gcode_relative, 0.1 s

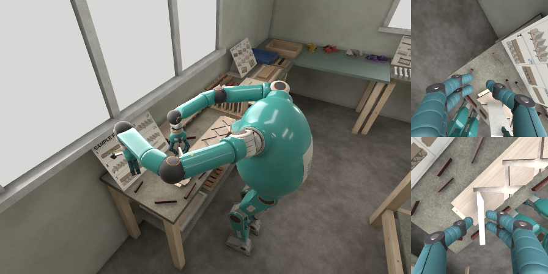R 400 215 180, -3 -3 -100, -62 -78 4, 22, tips 0 -20 145, 12 19 146, -12 19 146. L 466 474 252, -1 1 -100, 80 -60 -1, 22, tips 0 20 145, 12 -19 146, -12 -19 146. Base. Camera -194 910 1064, 40 -64 -65, -85 -52 -1

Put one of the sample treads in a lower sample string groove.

T1 G91 G1 X0.0 Y0.0 Z0.0 A0.0 B0.0 C0.0 S21.4
T2 G91 G1 X0.0 Y0.0 Z0.0 A0.0 B0.0 C0.0 S22.5
